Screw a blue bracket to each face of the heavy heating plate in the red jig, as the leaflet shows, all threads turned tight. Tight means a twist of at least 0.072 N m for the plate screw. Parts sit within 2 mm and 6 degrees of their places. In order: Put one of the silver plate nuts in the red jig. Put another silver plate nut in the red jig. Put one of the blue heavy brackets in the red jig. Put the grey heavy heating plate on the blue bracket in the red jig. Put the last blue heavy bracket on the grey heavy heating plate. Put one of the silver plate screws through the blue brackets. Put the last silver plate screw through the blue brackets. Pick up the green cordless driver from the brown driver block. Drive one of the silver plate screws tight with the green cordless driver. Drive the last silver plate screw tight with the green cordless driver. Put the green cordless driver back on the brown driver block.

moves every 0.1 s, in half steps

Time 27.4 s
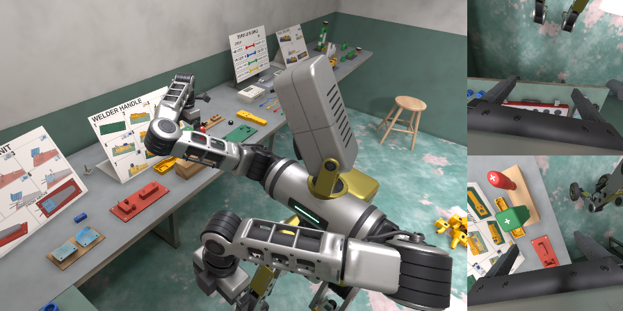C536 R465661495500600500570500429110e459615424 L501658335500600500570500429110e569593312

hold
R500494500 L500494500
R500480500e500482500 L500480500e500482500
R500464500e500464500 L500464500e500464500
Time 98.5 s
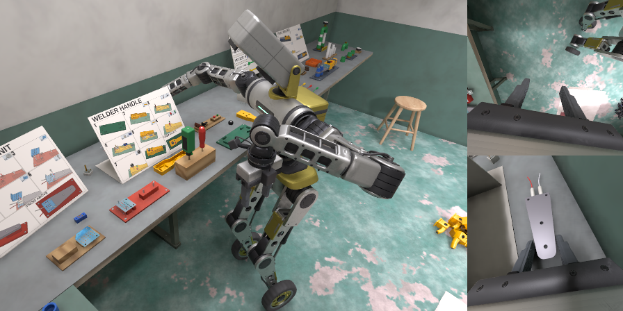C536 R389718584455576453427499569044e476640608 L523644397500600501580500559060e592609384

R500500500500500500496
hold
R500500500500500500496
hold
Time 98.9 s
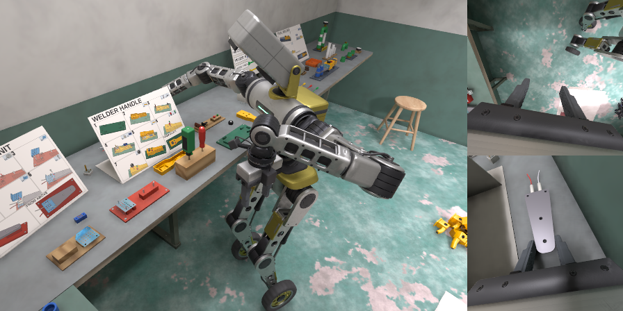C536 R389718584455576453427499569037e476640608 L523644397500600501580500559060e592609384

R500500500498500500496
hold
R500502500500500500496
hold
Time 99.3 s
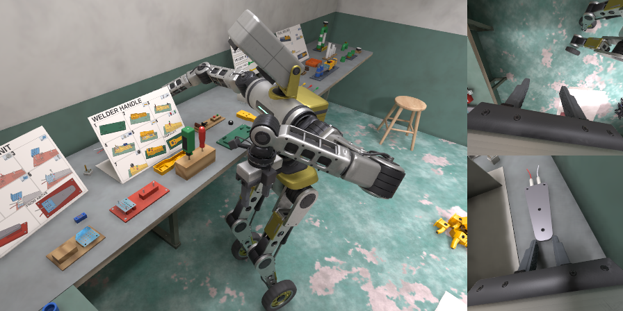C536 R389718584455575452428500569029e476641608 L523644397500600501580500559060e592609384

R500500500500500500496
R500500500
R500500500500500500496
hold
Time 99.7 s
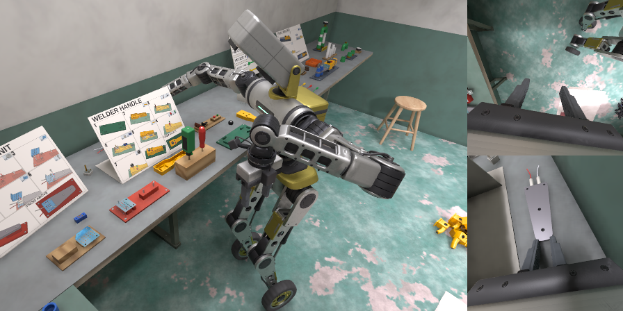C536 R389718584455575452428500569021e476641608 L523644397500600501580500559060e592609384

R500500500500500500496
hold
R500500500500500500496
hold
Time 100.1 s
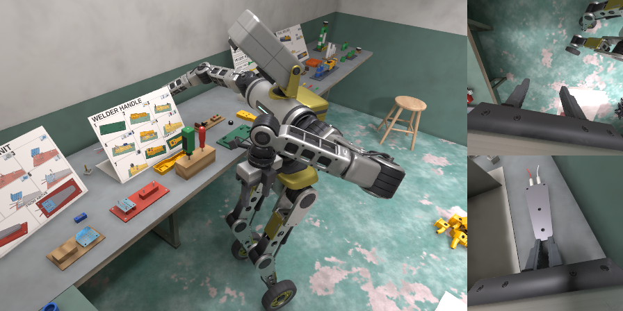C536 R389718584455575452428500569012e476641608 L523644397500600501580500559060e592609384

R500500500500500500497
hold
R500500500500500500497
hold
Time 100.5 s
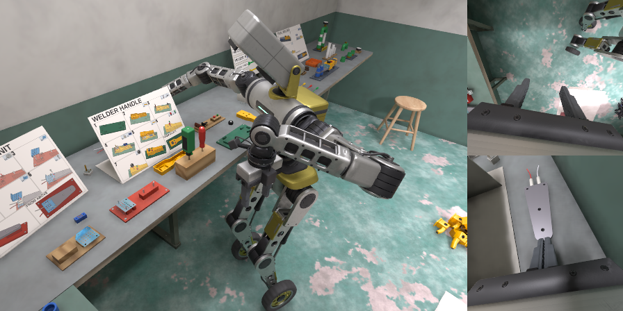C536 R389718584455575453428500569002e476641608 L523644397500600501580500559060e592609384

R502494500500500500497
R502482502
R500476498496500499526
R499480487486502497500
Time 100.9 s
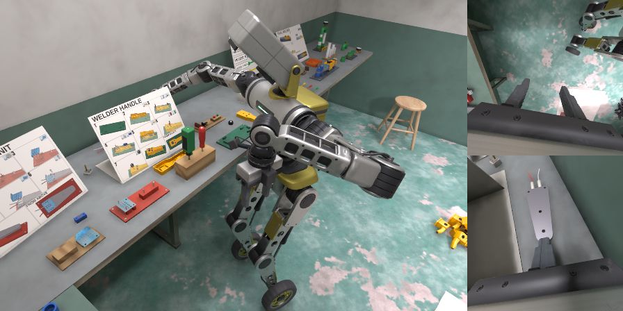C536 R389715584455575452428501569000e477639609 L523644397500600501580500559060e592609384

R495490474478502497500
R491496467474502498500
R489496467474502498500
R492498472478500499500
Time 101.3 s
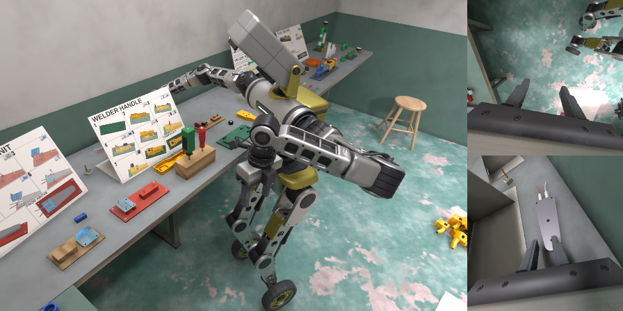C536 R388714578455566440429515569026e475642607 L523644397500600501580500559060e592609384

R496498481485500501500
R498498491
R498502498
R500508500
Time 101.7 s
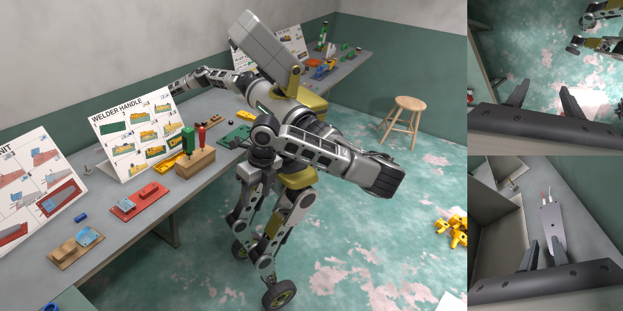C536 R387714575455562436429519568026e474644605 L523644397500600501580500559060e592609384

R500510500
R500510500
R502508502
R509504508
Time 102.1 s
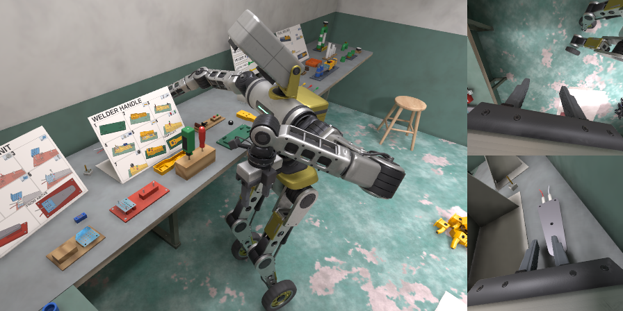C536 R387715576455562436429518568026e474645605 L523644397500600501580500559060e592609384

R512504511
R514504511
R512504509
hold
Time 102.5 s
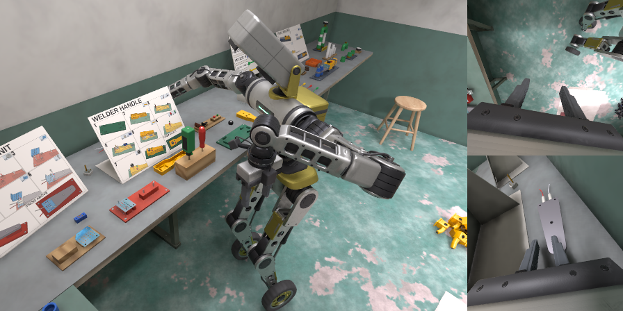C536 R389715578455561435429518568026e476644607 L524644397500600501580500559060e592609384

hold
R502504502
hold
R509506508501500496500
R520506521503500495500
R530506531506502493500
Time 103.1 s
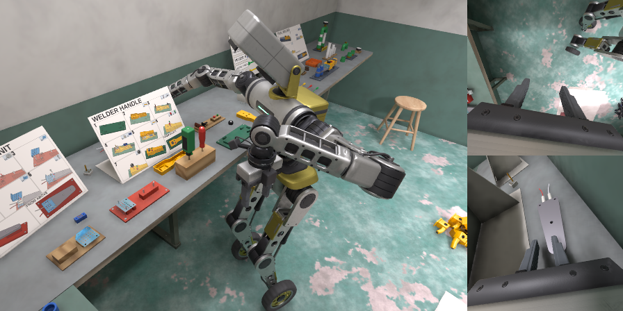C536 R391715580455562436429519568026e477643608 L524644397500600501580500559060e592609384

R533506536508502491500
R535506538508502491500
R532506540508504491500
R530506541508504491500
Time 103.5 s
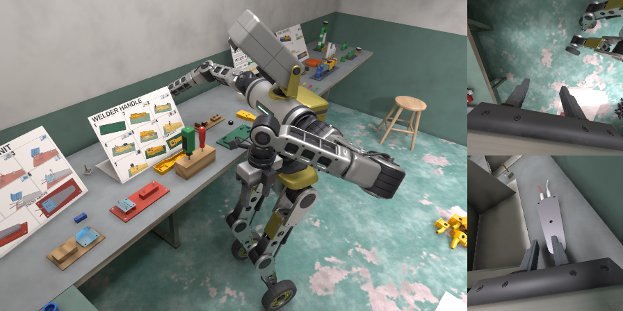C536 R398715587457568440431519570026e481639612 L524644397500600501580500559060e592609384

R530506543510506492500
R527506545510506492500
R525506546510508492500
R522508548508508491500
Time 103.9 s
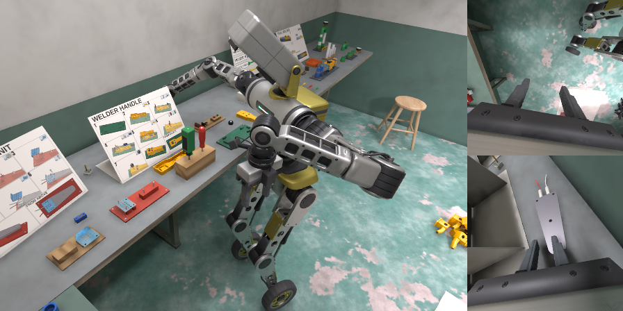C536 R403715596458573447435517574026e485635615 L524644397500600501580500559060e592609384

R520508547508508491500
R521508545510508492500
R522508548510510492500
R522508550510510492500
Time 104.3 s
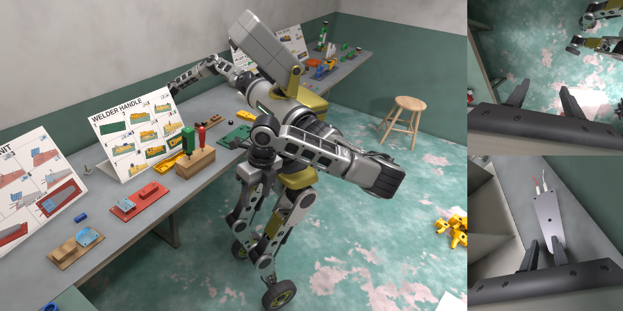C536 R407716605458578454441516579026e488632617 L524644397500600501580500559060e592609384

R520508547510508492500
R520508547510508492500
R522508550510510492500
R522508548510510492500
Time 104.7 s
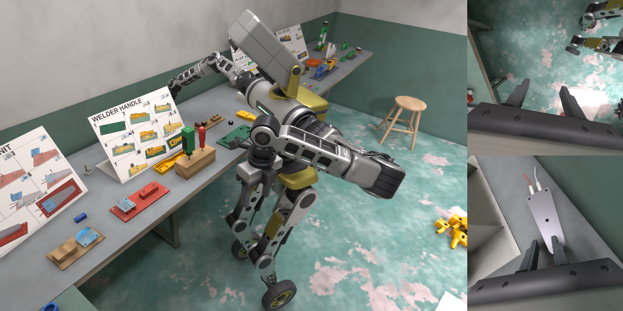C536 R411716615459583461447513584026e490630618 L524644397500600501580500559060e592609384

R521508545510508492500
R517506534508506493500
R510506519
hold
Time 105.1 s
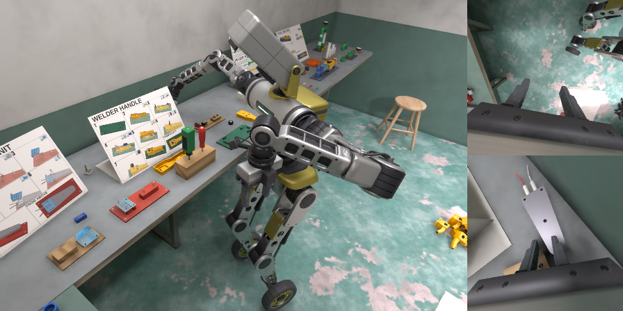C536 R414716621461586467451511586026e491628619 L524644397500600501580500559060e592609384

hold
R510506500500492498500
R517506498500484498500
R519506496500482498500
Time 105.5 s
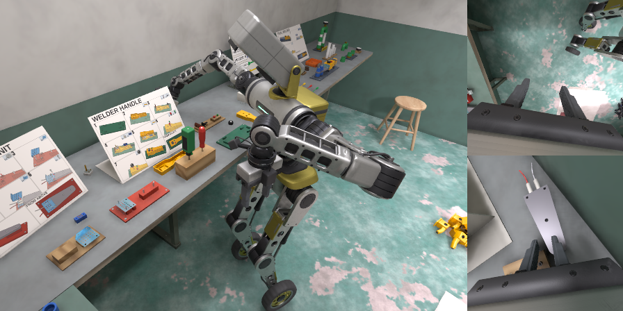C536 R415716621462586465446510584026e491628619 L523644397500600501580500559060e592609384

R517506496500482500500
R513506497
R507506497500496498500
hold
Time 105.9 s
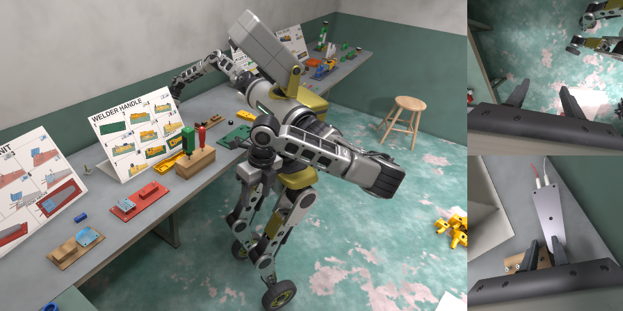C536 R417716621465586463440510579026e491628619 L524644397500600501580500559060e592609384

hold
R502496498
R502486498501498496540
R493486496506496491540
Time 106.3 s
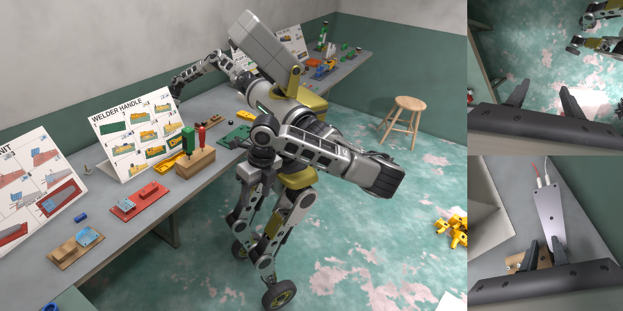C536 R417715621466586463439510579038e492627620 L523644397500600501580499559060e592609384

R487492493513494486540
R483500492517492485513
R483500494517490485500
R481500494520490484500
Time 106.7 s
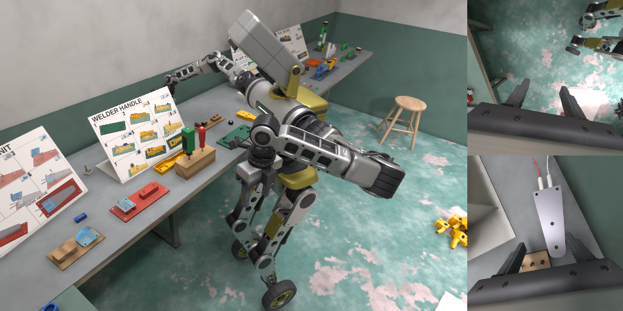C536 R414714619478593471435508576079e488630618 L523644397500600501580500559060e592609384

R481500494520490484500
R483502494519490486500
R483502494521490486500
R481500494521490486500
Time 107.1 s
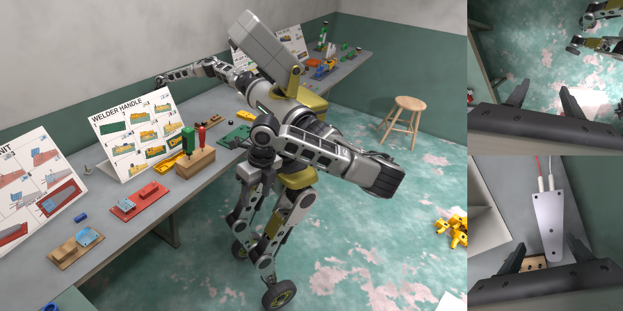C536 R410714618490598484431504572079e482635614 L523644397500600501580500559060e592609384

R481498494521490488500
R483498494521490490500
R486498497519490490500
R492500498
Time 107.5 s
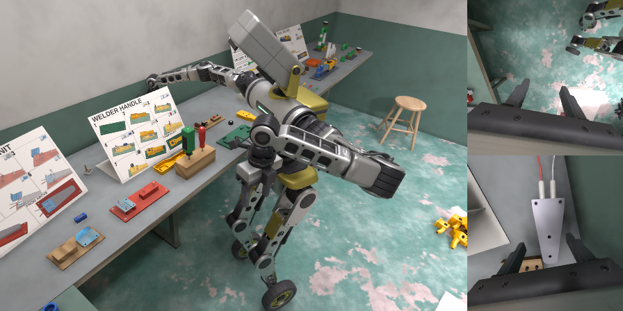C536 R407714617499600499426500567079e476639608 L523644397500600501580500559060e592609384

hold
hold
R500500500
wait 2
R500502500
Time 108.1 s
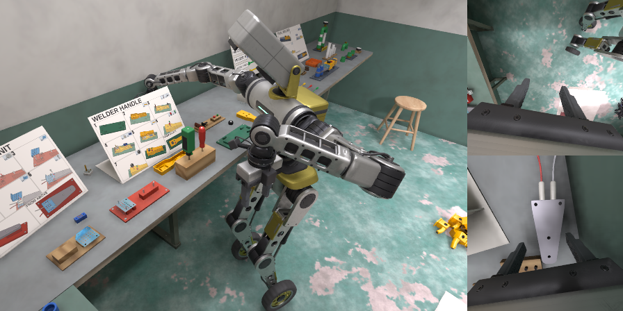C536 R406714616500600500425500566079e475640607 L523644397500600501580500559060e592609384

hold
hold
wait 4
R500510500
R500520500
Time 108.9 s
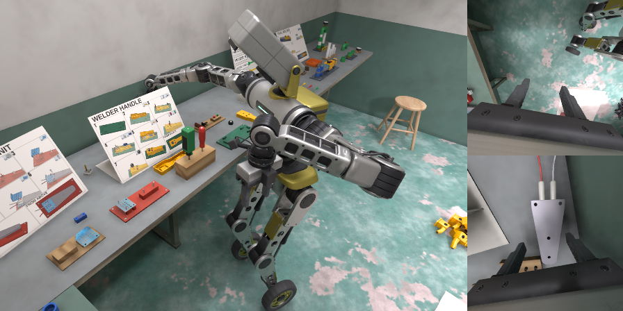C536 R406715617500600500425500566079e475640607 L523644397500600501580500559060e592609384

R500522500
R500520500
R500516500
R500512500
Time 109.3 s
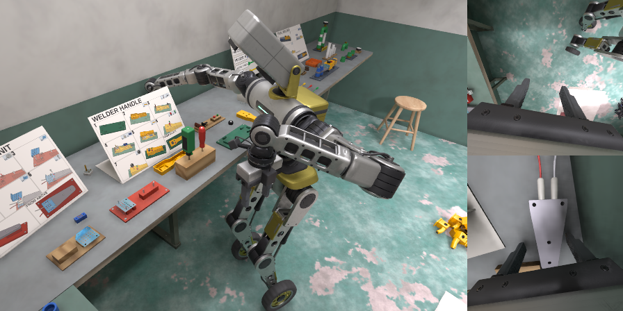C536 R406719617500600500425500566079e474642606 L523644397500600501580500559060e592609384

R500506500
hold
hold
R500500500502500500493
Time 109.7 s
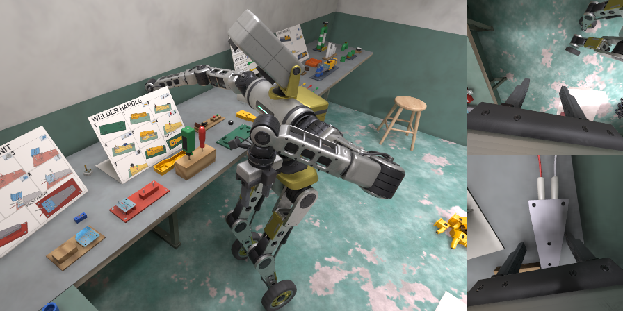C536 R406720617500600500425500566079e474642606 L523644397500600501580500559060e592609384

hold
R500500500500500500493
hold
R498500500500500500493
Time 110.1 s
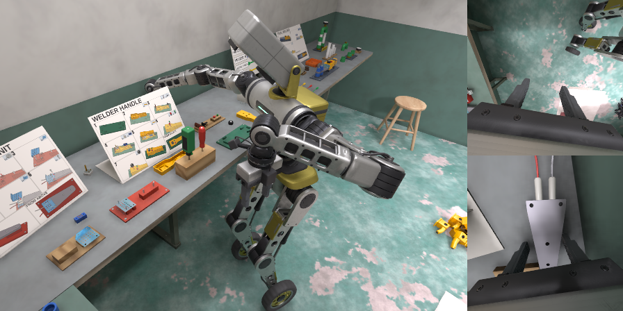C536 R406720617500600500425500566058e474642606 L523644397500600501580500559060e592609384

hold
R500500500500500500493
hold
R500500500500500500493
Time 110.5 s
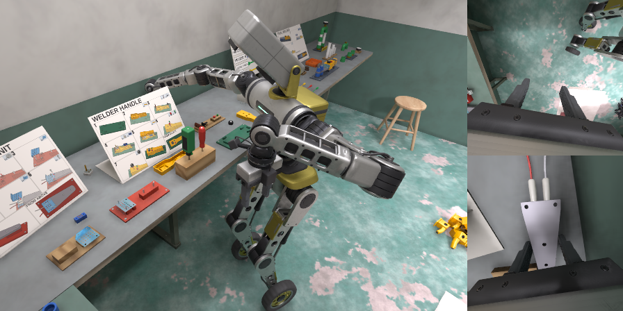C536 R406720617500600500425500566050e474642606 L523644397500600501580500559060e592609384

hold
hold
hold
R500500500500500500493
R500500500500500500504
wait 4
R500488500
R502476500
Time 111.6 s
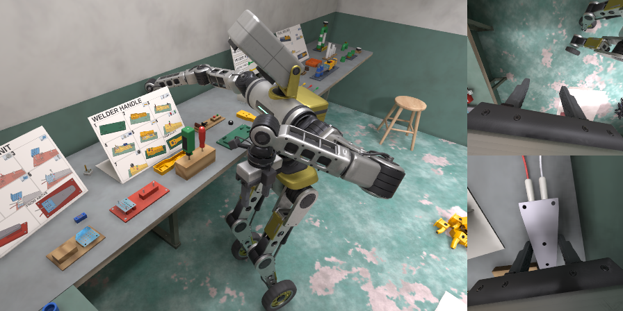C536 R406719617500600501425500566050e474642606 L523644397500600501580499559060e592609384

R504456499500498500500
R507440495500496500500
R511424494500492500500
R513414495498490500500
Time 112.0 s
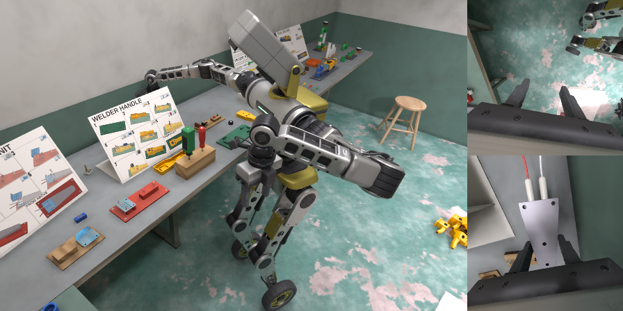C536 R408705616500600501422499563050e478636610 L523644397500600501580499559060e592609384

R513406497500488502500
R509400496499490504500
R505396495498492508500
R503392495499494512500
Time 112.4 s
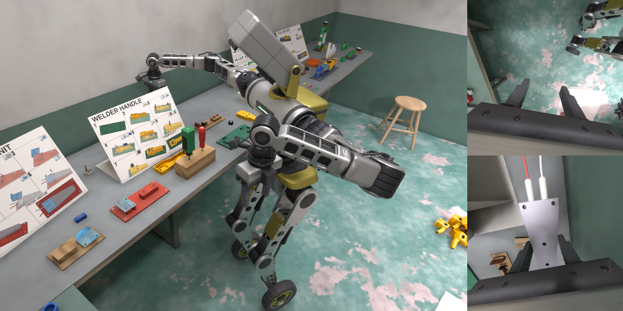C536 R410683615495600500418496557050e484630615 L523644397500600501580499559060e592609384

R501388496499494512500
R499388496499496514500
R497388493499496514500
R498388489499498514500
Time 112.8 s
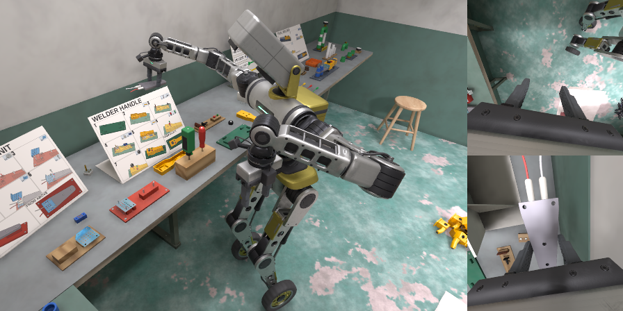C536 R410658614485599499417487555050e487627617 L523644397500600501580500559060e592609384

R500394473499498514500
R502406453499498512500
R506436426500498508500
R509464402
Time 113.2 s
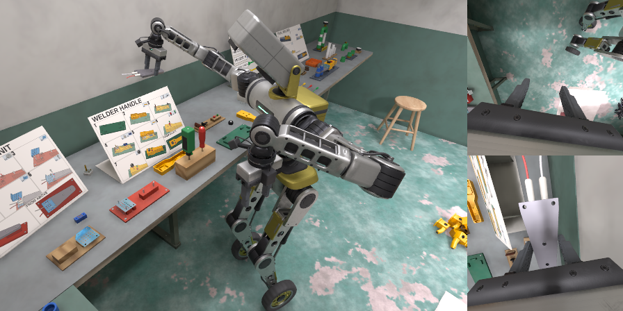C536 R411641601477597499418481554050e483627615 L523644397500600501580500559060e592609384

R512486390e482496488 Le500502500
R512496388e479496485
R512498388
R512502388
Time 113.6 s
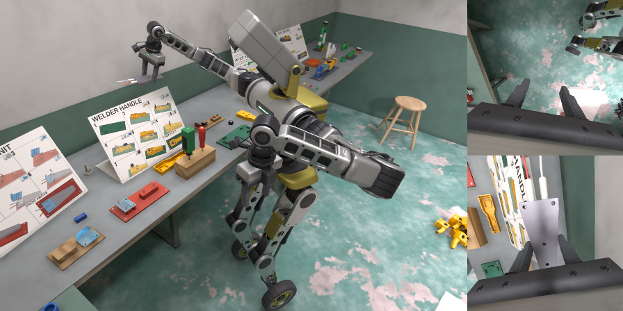C536 R413640577477597499418481554050e478627611 L523644397500600501580500559060e591609384

R512502386
R512504388
R510506388498498498500e457492452
R506508387499498496500e460476450
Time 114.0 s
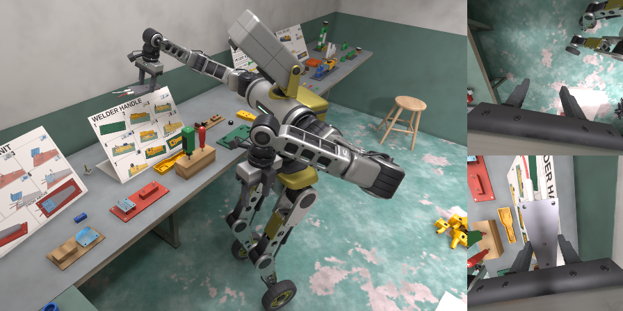C536 R416641553478598499417482553050e468627601 L523644397500600501580500559060e591609384

R506508387499498496500e460472446
R506512389499498494500e462468441
R503516390500498492500e465462435
R501518390500498492500e465472427
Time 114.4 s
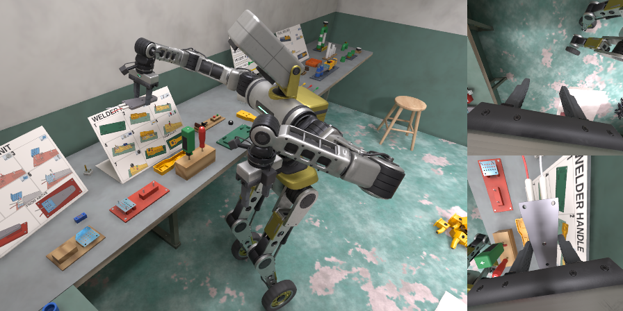C536 R417645528484599499416487552050e460619588 L523644397500600501580499559060e591609384

R501518390500498492500e466478419
R501520390502500492500e472478414
R501518390502500492500
R501518390500498492500
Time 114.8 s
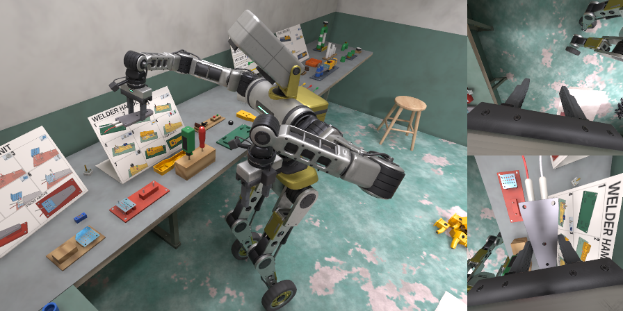C536 R417649504490600501415492552050e453615569 L523644397500600500580500559060e591609384

R501522390500498492500
R503524392500498492500
R504536397500498492500
R506550405499498494500
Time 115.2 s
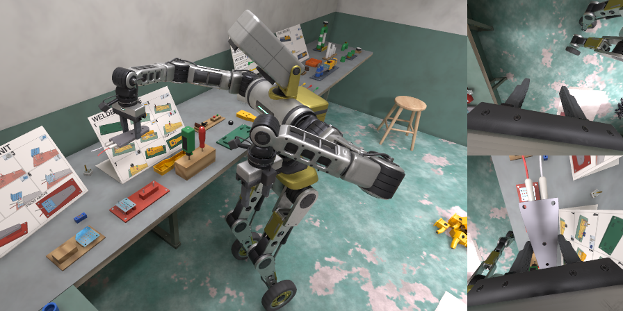C536 R418656481497600501414497550050e452616546 L523644397500600500580500559060e591609384

R511572422501500496500
R514590444501500496500
R515602468
R515608487
